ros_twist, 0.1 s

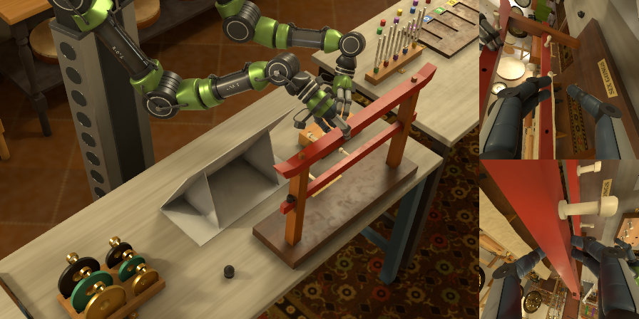R 704 3 367, 46 29 -84, -86 38 -33, 31, tips 0 -24 145, 12 24 146, -12 24 146. L 625 177 235, 38 -86 -35, -33 23 -92, 24, tips 0 21 145, 12 -20 147, -12 -20 146. Base. Camera 1161 -1202 1587, -37 58 -72, 84 54 1

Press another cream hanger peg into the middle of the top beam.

right_twist: {linear: {x: 0.000, y: 0.000, z: 0.000}, angular: {x: 0.00, y: 0.00, z: 0.00}}
right_gripper: {position: 0.017}
right_thumb: {thumb_x: 0.000, thumb_y: 0.000, thumb_z: 0.000}
right_index: {index_x: 0.000, index_y: 0.000, index_z: 0.000}
right_middle: {middle_x: 0.000, middle_y: 0.000, middle_z: 0.000}
left_twist: {linear: {x: -0.118, y: 0.048, z: -0.084}, angular: {x: -0.76, y: 0.36, z: 0.84}}
left_gripper: {position: 0.024}
left_thumb: {thumb_x: 0.000, thumb_y: 0.000, thumb_z: 0.000}
left_index: {index_x: 0.000, index_y: 0.000, index_z: 0.000}
left_middle: {middle_x: 0.000, middle_y: 0.000, middle_z: 0.000}
cmd_vel: {linear: {x: 0.000, y: 0.000}, angular: {z: 0.00}}
